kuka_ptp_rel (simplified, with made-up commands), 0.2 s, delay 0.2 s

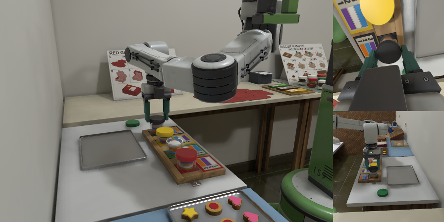R joints -50 76 90 122 -78 -97 -167, 672 -66 78, 0 0 -100, 99 10 0, 58. Torso joints 338. Base. Camera 811 800 372, -19 -94 -30, -98 20 -1

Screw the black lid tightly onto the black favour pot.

PTP_REL {A1 -0.11, A2 -0.43, A3 0.55, A4 -0.16, A5 0.67, A6 0.27, A7 0.20}
GRIP(56.1)
